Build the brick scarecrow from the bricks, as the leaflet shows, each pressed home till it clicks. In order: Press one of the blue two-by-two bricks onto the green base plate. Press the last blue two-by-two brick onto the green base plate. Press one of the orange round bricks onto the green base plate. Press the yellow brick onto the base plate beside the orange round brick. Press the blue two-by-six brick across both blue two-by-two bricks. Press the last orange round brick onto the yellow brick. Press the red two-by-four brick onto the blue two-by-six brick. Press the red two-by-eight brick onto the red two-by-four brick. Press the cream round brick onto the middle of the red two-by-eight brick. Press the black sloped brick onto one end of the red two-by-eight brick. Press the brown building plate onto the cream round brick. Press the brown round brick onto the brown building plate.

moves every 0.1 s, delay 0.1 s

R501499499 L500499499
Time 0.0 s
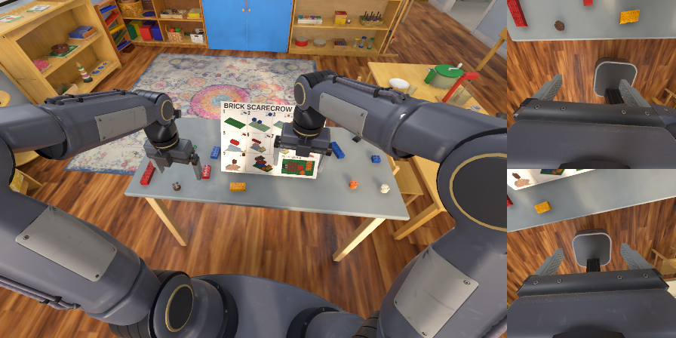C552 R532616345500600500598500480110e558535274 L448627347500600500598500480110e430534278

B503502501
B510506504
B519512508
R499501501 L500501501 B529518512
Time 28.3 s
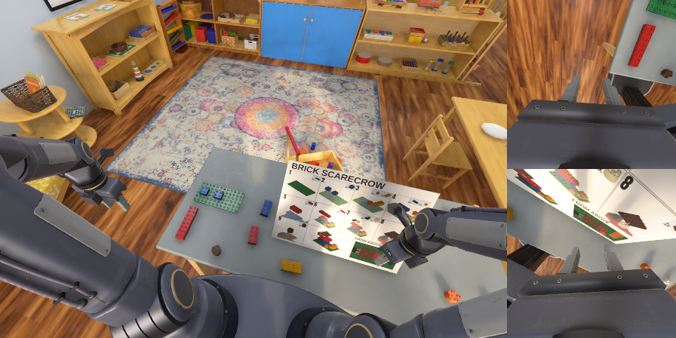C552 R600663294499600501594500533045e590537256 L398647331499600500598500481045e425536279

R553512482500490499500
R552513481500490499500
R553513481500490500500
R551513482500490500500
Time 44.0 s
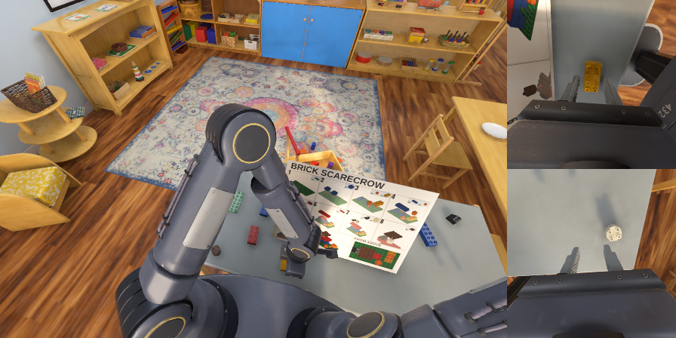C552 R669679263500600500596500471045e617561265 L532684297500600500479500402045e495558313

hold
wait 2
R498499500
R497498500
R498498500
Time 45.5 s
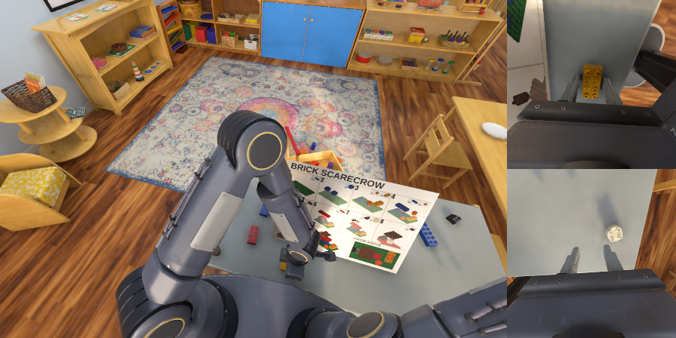C552 R668679263500600500596500471045e617561265 L532689297500600500479500402045e500561313

L499499500500500500472
hold
hold
hold
hold
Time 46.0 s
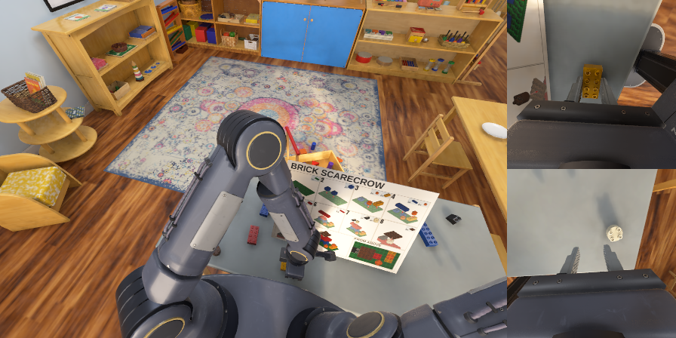C552 R668679263500600500596500471045e617561265 L532689297499600500479500402031e500561313

hold
L499498499
L499491499
L497484500500498499500
L488480505500492499500
L478480510500486500500
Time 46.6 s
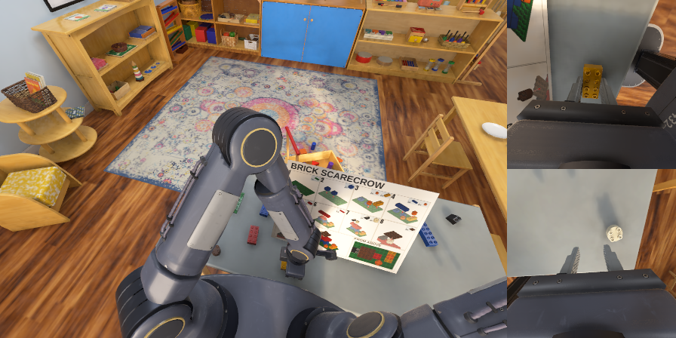C552 R668679263500600500596500471045e617561265 L532686297500600500480500402031e497558313

L470485515500483500500
L465491519500481500500e469489505
L466496523500481500500
L469497527500481500500
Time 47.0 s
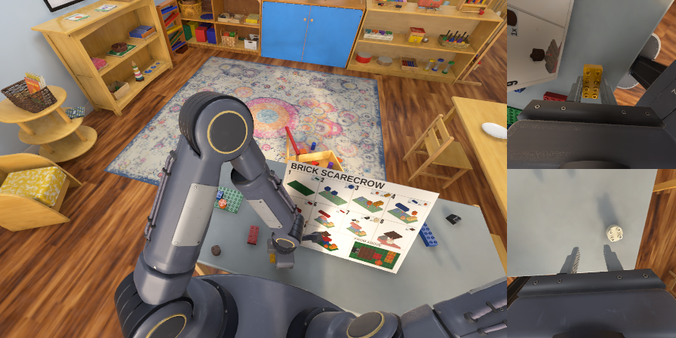C552 R668679263500600500596500471045e617561265 L521679303500600500503500400031e485552314

L472497530500481501500
L473497532500481501500
L475497533500481500500
L477497533500481500500
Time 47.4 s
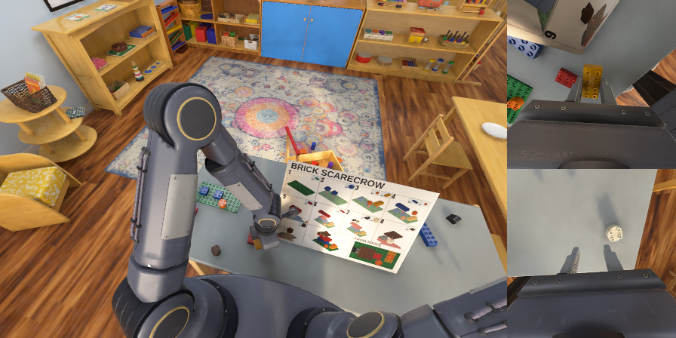C552 R668679263500600500596500471045e617561265 L509678316500600500531500405031e473550317

L478496535501481500500
L479496535501481500500
L480497535500481500500
L480497536500481500500
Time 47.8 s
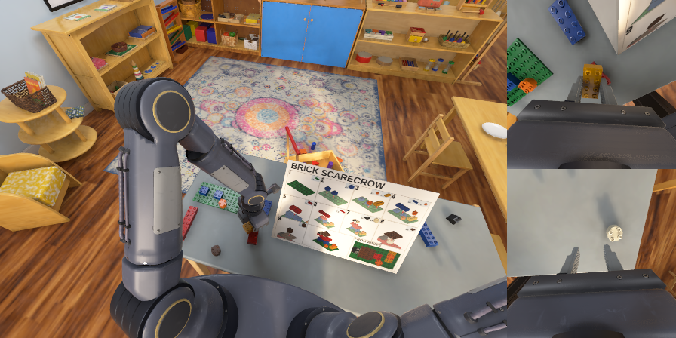C552 R668679263500600500596500471045e617561265 L500677330500600500556500417031e462550319

L480497536501481500500
L480497536501481500500
L481497535500481500500
L481498535500481500500
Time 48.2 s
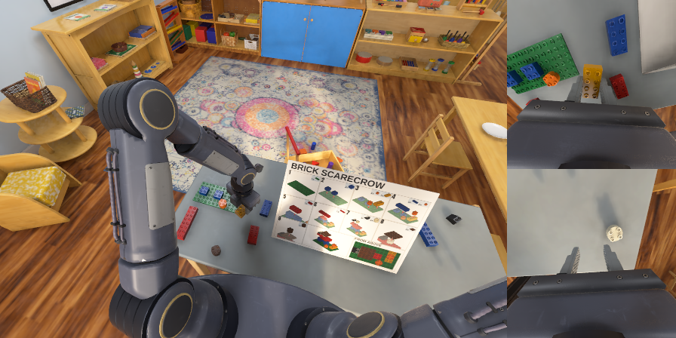C552 R668679263500600500596500471045e617561265 L492676346500600500577500436031e455552322

L481502535501481500500
L481507532501482500500
L487513522500486500500
L492517512500489500500
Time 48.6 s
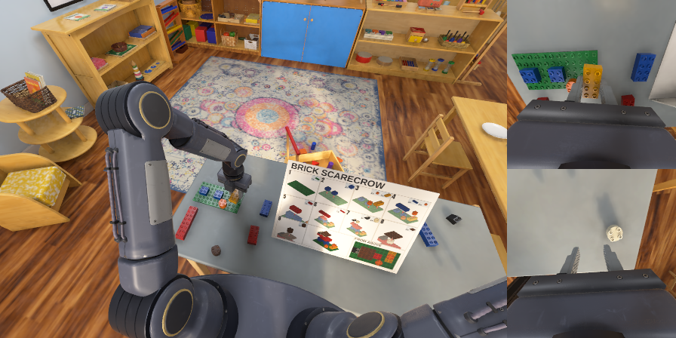C552 R668679263500600500596500471045e617561265 L484677361500600500591500459031e451556325

L497517504
L499513501501498500500
L499508500
L499505499
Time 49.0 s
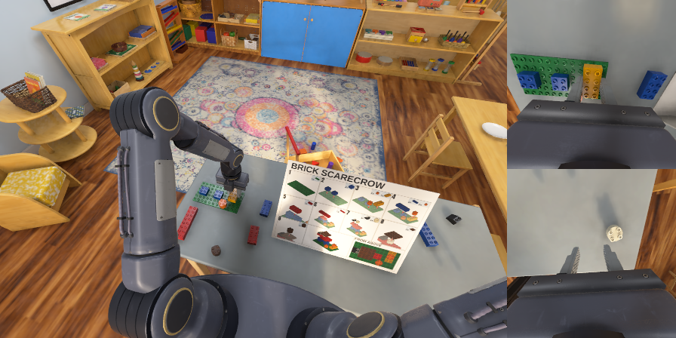C552 R668679263500600500596500471045e617561265 L482684364500600500595500469031e453561329

hold
hold
hold
L499502500
L499505500499500500500
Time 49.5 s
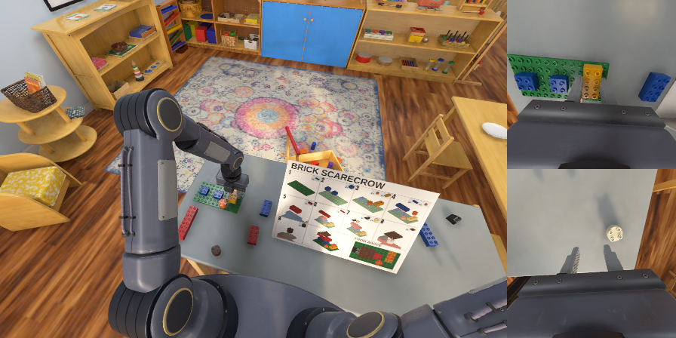C552 R668679263500600500596500471045e617561265 L482685364500600500595501469031e454562330

L499505500
L500503499
L500508499
L499512498
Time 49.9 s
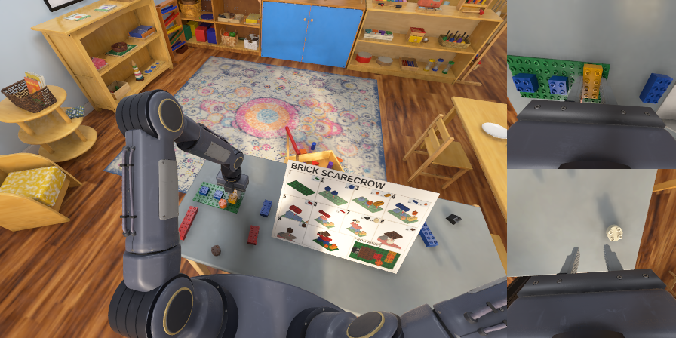C552 R668679263500600500596500471045e617561265 L482686364500600500595500469031e454563331

L499513498
hold
L499513498
hold
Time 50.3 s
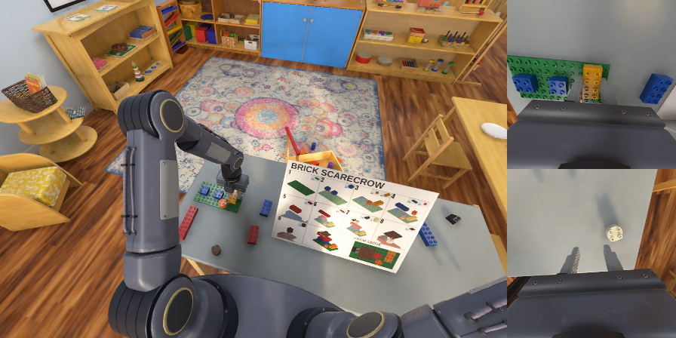C551 R668679264500600500596500471045e617561266 L482687365499600500595501469031e454563332

L499511498
L499505498
L500499499
L500498499
hold
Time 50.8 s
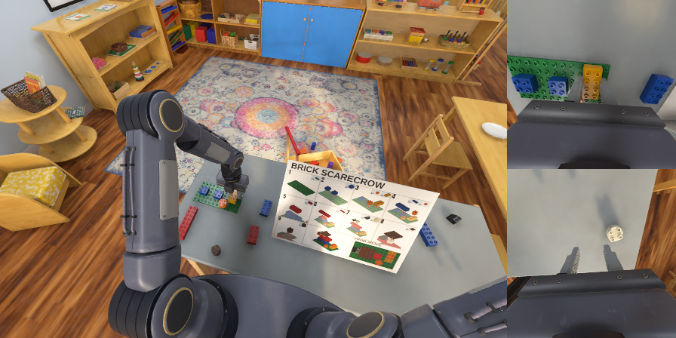C552 R668679263500600500596500471045e617561265 L482686364500600500595500469031e454563331

L500499499
L500501500
hold
L499502500
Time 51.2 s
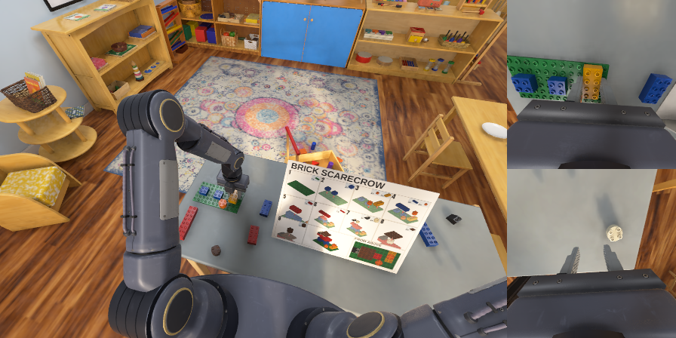C552 R668679263500600500596500471045e617561265 L483686364499600499595500469031e454563331

L498507499
L498512498
L498512498
hold
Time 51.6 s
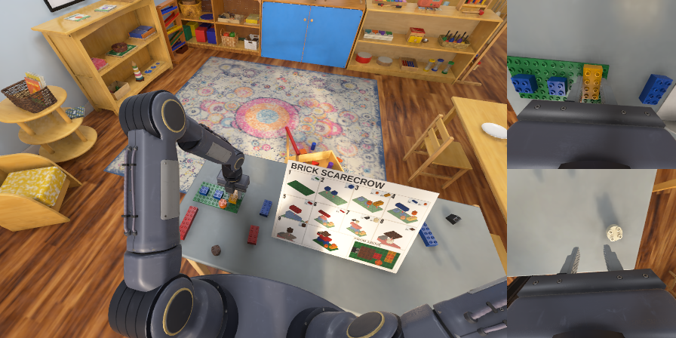C551 R668679263500600500596500471045e617561266 L483687365499600500595501469031e454563332

hold
hold
L499506498
L499501499499500500511
L499500499
